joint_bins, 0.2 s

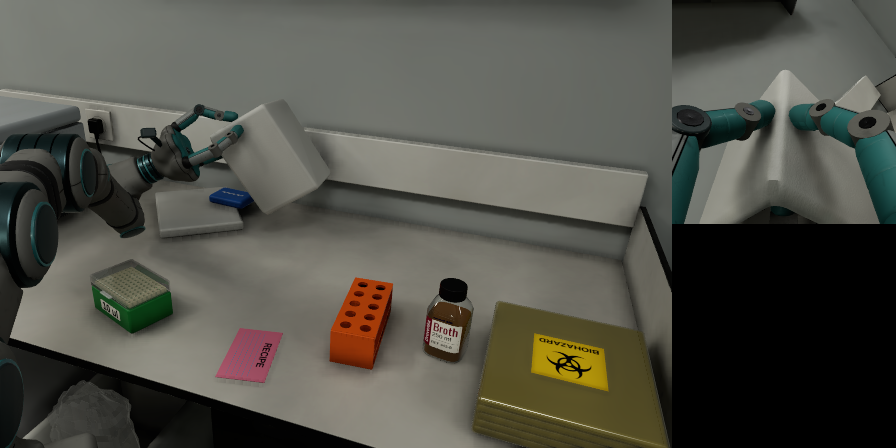R joints 17 65 13 49 -111 106 -75, 663 -441 267, -28 -85 44, -44 -30 -85, 19, tips 0 -19 177, 12 8 176, -21 12 178. Camera -427 -146 569, 82 -40 -42, -43 -90 3

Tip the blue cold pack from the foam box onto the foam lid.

128 120 129 133 137 121 130 6 128 128 128 129 128 129 128 128 128
